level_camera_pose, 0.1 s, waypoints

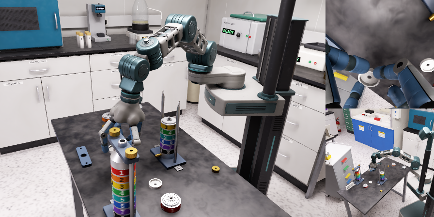R -112 479 745, -14 99 -8, 50 0 -87, 47, tips 0 -33 128, -3 0 149, 0 33 127, -58 0 159. Base. Camera 573, 2 42 91, 100 -4 0
R472620436486599492550500413047t500500500i500500500m500500500r500500500 B500500500

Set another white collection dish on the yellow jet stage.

R480611442485599492549500413047i496500497r507500500
